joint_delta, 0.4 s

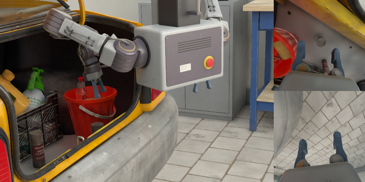R joints 146 20 -22 142 3 0 -29, 223 -324 215, 0 0 -100, 0 -100 0, 72. L joints 125 37 53 120 57 -29 32, 311 164 278, -18 -16 -97, -67 74 0, 72. Torso joints 235. Base. Camera -1239 1076 791, 78 -55 -28, -59 -81 -5

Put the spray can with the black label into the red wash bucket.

R500500500500500500500500 L414561445504448621565500 B500500500
